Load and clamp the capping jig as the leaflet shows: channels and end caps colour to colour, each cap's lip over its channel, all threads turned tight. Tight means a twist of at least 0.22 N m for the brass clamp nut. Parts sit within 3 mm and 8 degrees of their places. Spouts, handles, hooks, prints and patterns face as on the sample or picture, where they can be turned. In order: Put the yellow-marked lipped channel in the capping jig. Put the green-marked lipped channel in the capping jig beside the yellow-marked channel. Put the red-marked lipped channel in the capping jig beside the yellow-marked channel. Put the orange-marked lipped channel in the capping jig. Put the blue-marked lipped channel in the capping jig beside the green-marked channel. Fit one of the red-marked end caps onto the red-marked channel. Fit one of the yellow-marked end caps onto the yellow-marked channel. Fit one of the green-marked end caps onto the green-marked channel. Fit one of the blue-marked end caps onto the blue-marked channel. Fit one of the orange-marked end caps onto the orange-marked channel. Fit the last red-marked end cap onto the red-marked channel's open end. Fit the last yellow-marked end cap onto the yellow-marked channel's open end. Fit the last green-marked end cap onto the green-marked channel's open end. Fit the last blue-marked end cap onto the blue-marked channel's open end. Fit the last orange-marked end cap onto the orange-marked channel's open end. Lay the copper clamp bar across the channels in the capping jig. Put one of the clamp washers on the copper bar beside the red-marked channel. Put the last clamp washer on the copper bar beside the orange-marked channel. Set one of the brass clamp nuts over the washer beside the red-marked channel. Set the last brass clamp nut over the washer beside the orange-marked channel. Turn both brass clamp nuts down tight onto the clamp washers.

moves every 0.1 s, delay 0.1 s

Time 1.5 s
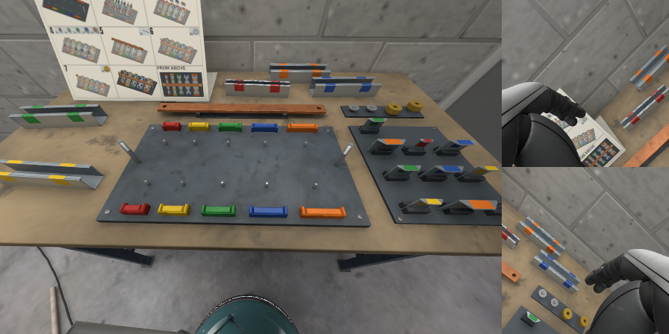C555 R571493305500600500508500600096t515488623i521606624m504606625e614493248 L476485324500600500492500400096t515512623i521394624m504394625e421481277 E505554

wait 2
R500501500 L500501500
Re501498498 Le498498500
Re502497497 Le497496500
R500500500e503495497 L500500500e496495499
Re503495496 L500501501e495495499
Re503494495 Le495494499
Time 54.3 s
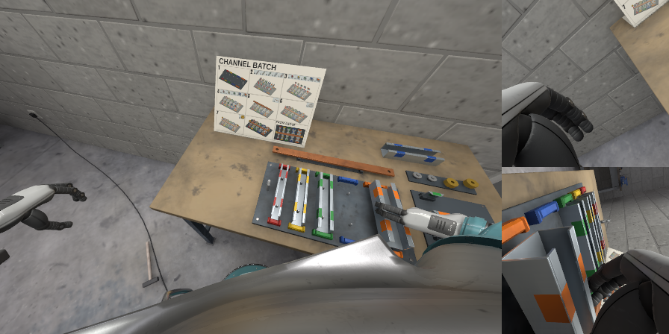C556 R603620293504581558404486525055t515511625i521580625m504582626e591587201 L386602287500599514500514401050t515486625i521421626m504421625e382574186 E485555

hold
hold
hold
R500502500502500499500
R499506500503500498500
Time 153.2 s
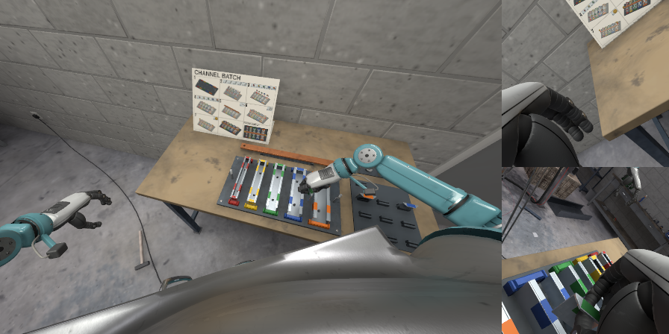C556 R548637317486599502403487482000t518540606i519554607m507544567e616580266 L384625293500599514500514401050t515485625i521421626m504421625e386582191 E485555

R457502488498458499500
R457501488497458498500
R460501488498460498500
R463502489498463498500
R471505491499471498500e458502526
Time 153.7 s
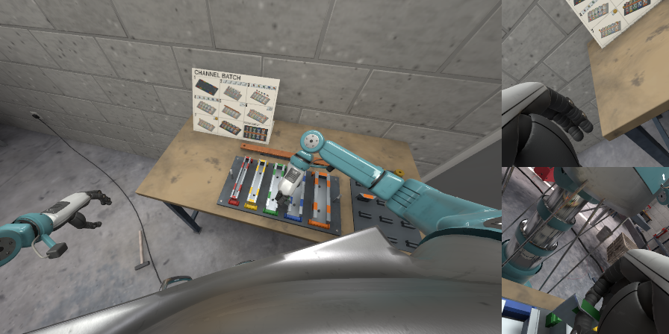C556 R526638309491599489441486420000t518540606i519554607m507544567e591590288 L384625293500599514500514401050t515485625i521421626m504421625e386582191 E485555

R482510494500483499500e475498517
R493512497500493499500
R498508499500497500500
R499503500
hold
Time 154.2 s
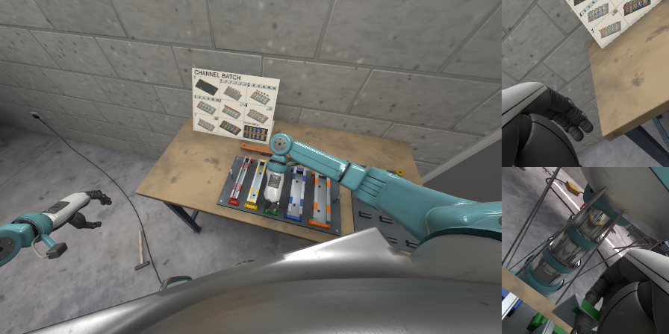C556 R517642307497599486467486406000t518540606i519554607m507544567e578591295 L384625293500599514500514401050t515486625i521421626m504421625e386582191 E485555

hold
hold
R500505500501500500500
R500511501503500500500
R500514502
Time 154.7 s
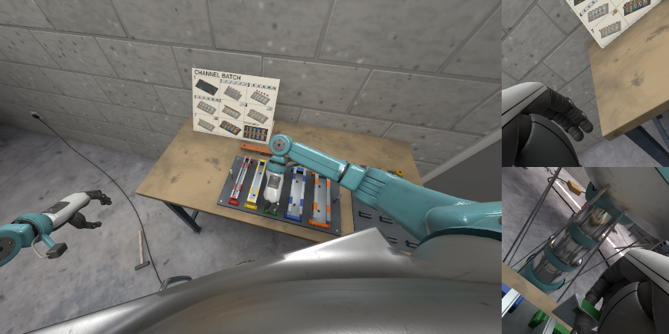C556 R517643307497599488468487406000t518540606i519554607m507544567e578591295 L384625293500599514500514401050t515486625i521421626m504421625e386582191 E485555

R501513502
R501513501
R500513500
R500512500499500500500
R500510500t499502499i500498499
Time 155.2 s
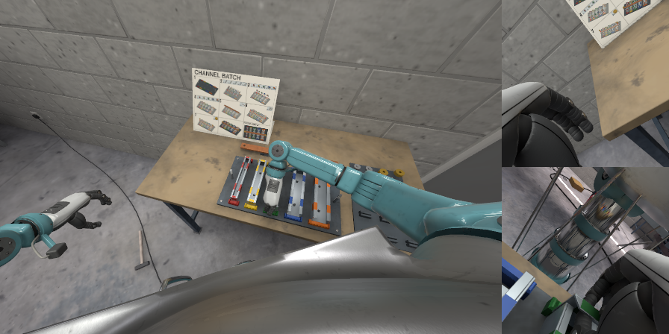C556 R517650307497599489468488406000t518540606i519554607m507544567e577592294 L384625293500599514500514401050t515486625i521421626m504421625e386582191 E485555

R500506500499500500500
hold
hold
hold
R500500500
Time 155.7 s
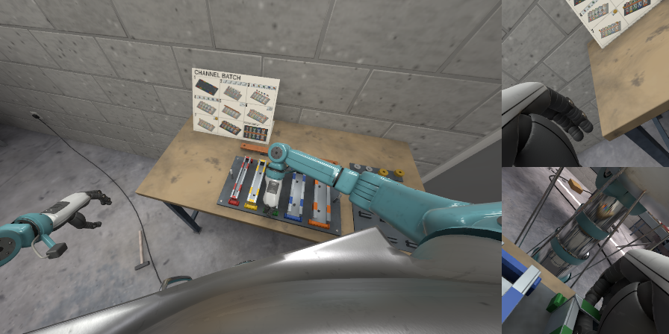C556 R517653307497599487468487406000t517540606i519554607m507544567e575593294 L384625293500599514500514401050t515486625i521421626m504421625e386582191 E485555

hold
R500500501t500501500i500499500
R500499502t500499500i500501500
R500499503t500498500
R501499504t500497500i500502500
